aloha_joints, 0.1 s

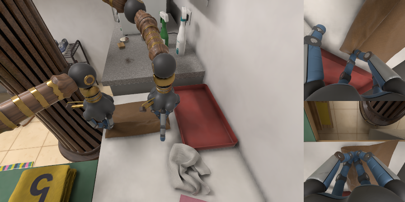R joints 60 60 -113 122 53 -88 -1, 489 -179 872, 0 0 -100, 34 94 0, 0, tips 0 -10 180, 10 -2 180, 1 8 183, -12 -4 181. L joints 11 61 -85 69 61 -85 74, 725 -56 872, 0 1 -100, -97 -26 0, 0, tips 0 12 182, 116 0 177, 0 -5 182, -116 0 177. Torso joints 450. Base. Camera 834 -444 1419, -26 62 -74, 94 33 -5
[0.184, 1.072, -1.478, 1.205, 1.066, -1.480, 1.288, 0.00, 0.000, 0.012, 0.182, 0.116, 0.000, 0.177, 0.000, -0.005, 0.182, -0.116, 0.000, 0.177, 1.040, 1.056, -1.972, 2.127, 0.927, -1.542, -0.017, 0.00, 0.000, -0.010, 0.180, 0.010, -0.002, 0.180, 0.001, 0.008, 0.183, -0.012, -0.004, 0.181, 0.450, 0.000, 0.000, 0.000]

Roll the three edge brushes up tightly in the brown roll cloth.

[0.188, 1.070, -1.479, 1.209, 1.065, -1.482, 1.287, 0.00, 0.000, -0.017, 0.164, 0.115, 0.000, 0.177, 0.000, 0.030, 0.158, -0.116, 0.000, 0.177, 1.037, 1.054, -1.971, 2.129, 0.927, -1.544, -0.014, 0.00, 0.000, 0.014, 0.165, -0.023, 0.000, 0.156, 0.000, -0.030, 0.157, 0.024, 0.000, 0.156, 0.450, 0.000, 0.000, 0.000]
